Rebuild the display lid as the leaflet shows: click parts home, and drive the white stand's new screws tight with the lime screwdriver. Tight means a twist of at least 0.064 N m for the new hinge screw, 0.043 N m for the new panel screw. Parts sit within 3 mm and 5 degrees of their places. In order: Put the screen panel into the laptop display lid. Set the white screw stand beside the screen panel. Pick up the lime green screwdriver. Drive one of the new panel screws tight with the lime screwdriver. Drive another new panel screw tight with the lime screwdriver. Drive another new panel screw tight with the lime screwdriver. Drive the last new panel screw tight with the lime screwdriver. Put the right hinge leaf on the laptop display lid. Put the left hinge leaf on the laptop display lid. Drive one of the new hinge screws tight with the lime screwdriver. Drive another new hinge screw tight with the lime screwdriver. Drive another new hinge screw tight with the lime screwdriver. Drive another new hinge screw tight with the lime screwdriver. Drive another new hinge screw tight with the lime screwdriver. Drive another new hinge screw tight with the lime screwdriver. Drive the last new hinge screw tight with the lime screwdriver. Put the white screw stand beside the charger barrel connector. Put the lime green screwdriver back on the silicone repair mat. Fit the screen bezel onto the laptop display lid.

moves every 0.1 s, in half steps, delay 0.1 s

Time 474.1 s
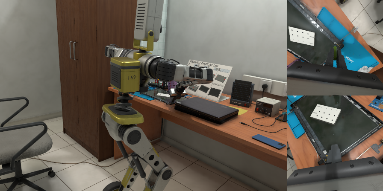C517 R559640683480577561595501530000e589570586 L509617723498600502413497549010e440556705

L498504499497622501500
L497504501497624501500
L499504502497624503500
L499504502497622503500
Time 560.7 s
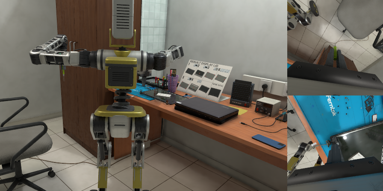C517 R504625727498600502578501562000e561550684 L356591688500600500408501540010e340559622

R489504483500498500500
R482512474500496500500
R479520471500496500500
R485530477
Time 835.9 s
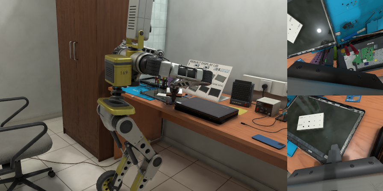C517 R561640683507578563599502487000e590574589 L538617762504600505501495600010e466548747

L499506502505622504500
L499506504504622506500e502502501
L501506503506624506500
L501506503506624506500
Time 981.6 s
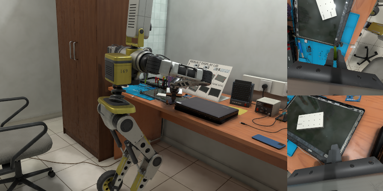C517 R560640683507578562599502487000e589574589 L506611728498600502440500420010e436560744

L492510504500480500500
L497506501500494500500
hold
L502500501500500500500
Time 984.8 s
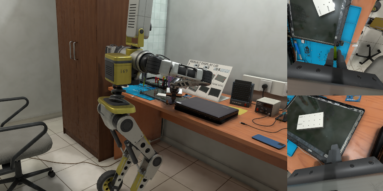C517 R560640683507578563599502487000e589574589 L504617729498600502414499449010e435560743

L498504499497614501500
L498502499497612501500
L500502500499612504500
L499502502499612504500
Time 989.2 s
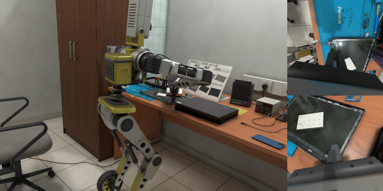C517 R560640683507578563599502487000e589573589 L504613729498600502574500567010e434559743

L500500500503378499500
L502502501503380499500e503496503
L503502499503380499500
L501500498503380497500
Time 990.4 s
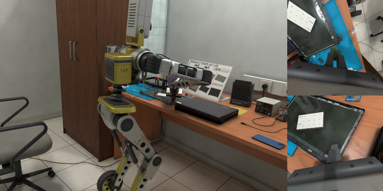C517 R560640683507578563599502487000e589573589 L504613729498600502404498471010e435560743

L502502501503380499500
Re501502503 L502500501501386498500e500492500
L500500500501428498500
hold
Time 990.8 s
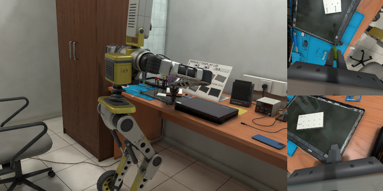C517 R560640683507578563599502487000e589573589 L504613729498600501450500414010e435559743

L499500502500496500500
hold
hold
hold
L499510502500498500500
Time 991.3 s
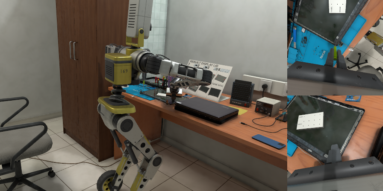C517 R560640683507578563599502487000e589573589 L504613729498600501451500413010e435559743

L499518502
L499518502
L500514500
L500510500
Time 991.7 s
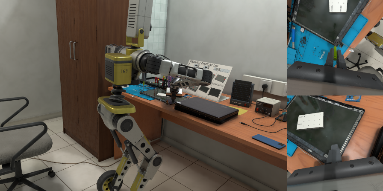C517 R560640683507578562599502487000e589573589 L504616729498600501452500412010e435559743

L500506500
L500506500
L500506500500508500500
L500506500499550502500
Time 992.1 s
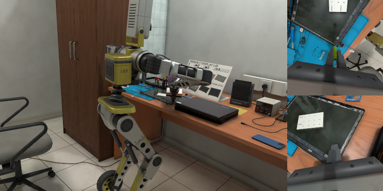C517 R560640683507578563599502487000e589573589 L504617729498600502452501412010e435559743

L500506500497594501500
L500506500497616501500
L498506499497622501500
L500506500497622501500
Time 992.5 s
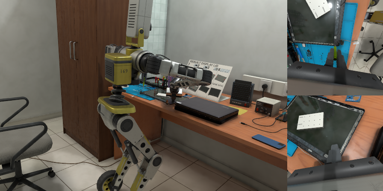C517 R560640683507578563599502487000e589573589 L504617729498600502407499462010e434559743

L499506502497622503500
L499506502497622503500
L497506501497622501500
L497506501497622501500
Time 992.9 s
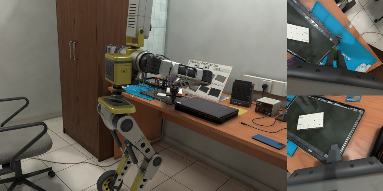C517 R560640683507578563599502487000e589573589 L504617729498600501413497549010e434560743

L499504502499622502500
L499504502499622502500
L499506502497622501500
L499506504497622501500
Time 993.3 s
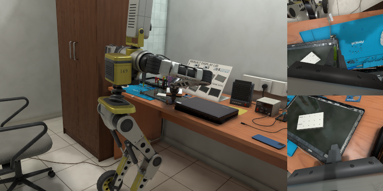C517 R560640683507578563599502487000e589573589 L503617729498600502484498599010e434560743

L501506504497622501500
L501506503497622501500
L501506503499622502500
L501504503499622502500e501496503
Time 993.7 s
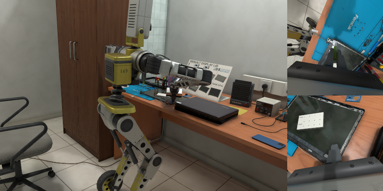C517 R560640683507578563599502487000e589573589 L503617729498600501568500574010e434560743

L501504503497622501500
L501506503497622503500
L502506501497622501500
L502506501497622501500
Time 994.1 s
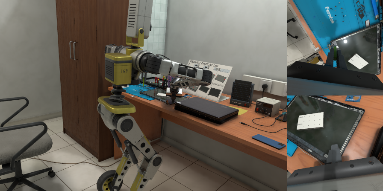C517 R560640683507578563599502487000e589573589 L504617729498600502600502493010e434559743

L502506501497622501500
L502506501497622503500
L502506501497622503500
L500506500497622501500
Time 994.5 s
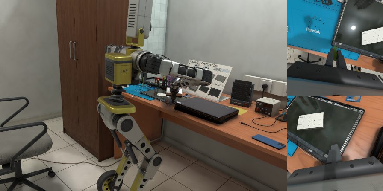C517 R560640683507578563599502487000e589573589 L504617729498600501557502418010e435560743

L500506500497614501500
L500506500499572502500
L500506500500528500500
hold
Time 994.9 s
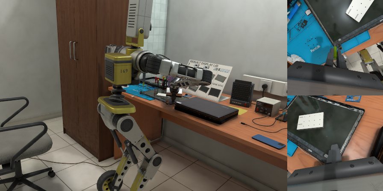C517 R560640683507578563599502487000e589573589 L504617729498600502495502400010e434560743

hold
L502500501
L502496501500492500500
L500496500502450501500
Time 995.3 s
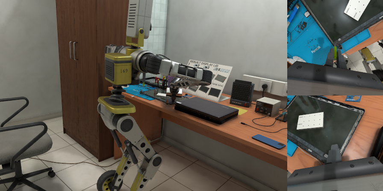C517 R560640683507578563599502487000e589573589 L504617729498600502496502400010e434560743

L500498500503406499500
L499500502503386499500
L499500502501380498500
L500500500501380496500
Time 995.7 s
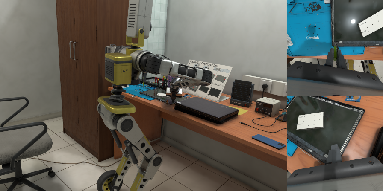C517 R560640683507578563599502487000e589573589 L504616729498600502568503427010e434560743

L500500500503380497500
L498500499503380499500
L500500500503380499500
L500500500503378499500
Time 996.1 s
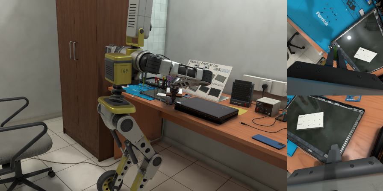C517 R560640683507578563599502487000e589573589 L504616729498600502600502507010e434560743

L500502500503378497500
L498502499503380497500
L500500500501380496500
L500500500501380498500
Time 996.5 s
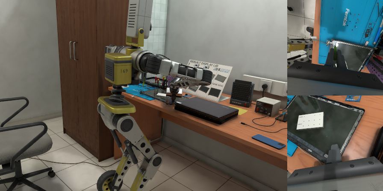C517 R560640683507578563599502487000e589573589 L503616729498600502556499583010e434560743

L500500500503380499500
L501500498503380499500
L501500498503380499500
L502500501503378499500e501496503
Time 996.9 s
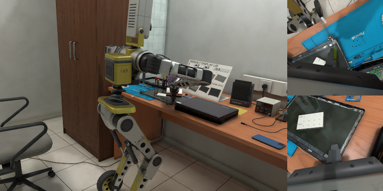C517 R560640683507578563599502487000e589573589 L503616729498600501471498596010e434561743

L502502501503378499500
L502500501503380497500
L501502498503380499500
L502500501503380499500
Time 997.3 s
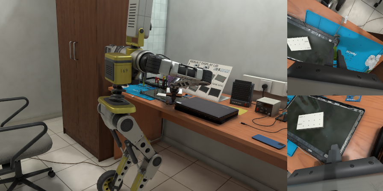C517 R560640683507578563599502487000e589573589 L504616729498600502407498536010e434560743

L502500501503380499500
L502500501503378499500
L502502501503378499500
L501502503503380497500
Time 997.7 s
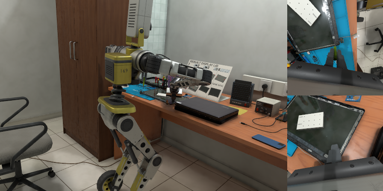C517 R560640683507578563599502487000e589573589 L504616729498600502414499449010e435561743

L499502502503388497500
L500504500501430498500
L500508500500474500500
hold
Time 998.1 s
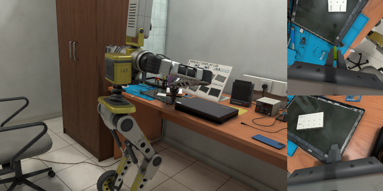C517 R560640683507578563599502487000e589573589 L504617729498600502452501412010e434561743

L500506500500508500500
L500506500497550501500
L500506500497596503500
L500506500497618503500
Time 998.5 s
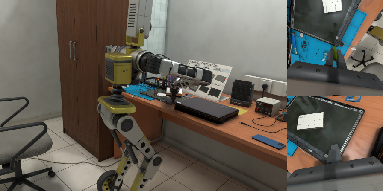C517 R560640683507578563599502487000e589573589 L504617729498600502425499434010e435561743

L498506499497622501500e497494501
L498506499497624501500
L498506499497624501500
L499506502497624503500
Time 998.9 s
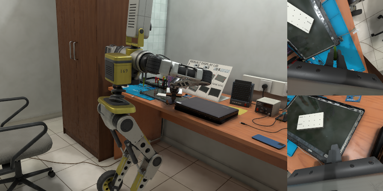C517 R560640683507578563599502487000e589573589 L504617729498600502402498518010e434560743

L499506502497622503500
L497506501497622501500
L497506501497624501500
L499506502497624501500
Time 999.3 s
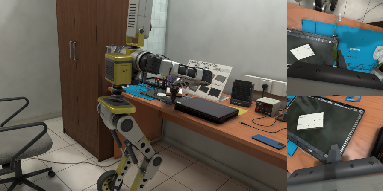C517 R560640683507578563599502487000e589573589 L504617729498600501453498588010e434560743

L499506502497622503500
L499506502497622501500
L499506502497624501500
L501506503497624501500
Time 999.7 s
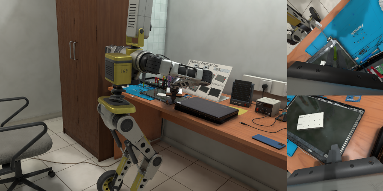C517 R560640683507578563599502487000e589573589 L503617729498600501540499592010e434561743

L501506503497622501500
L501506503497622501500
L501506503497624501500e501494503
L501506503497624501500
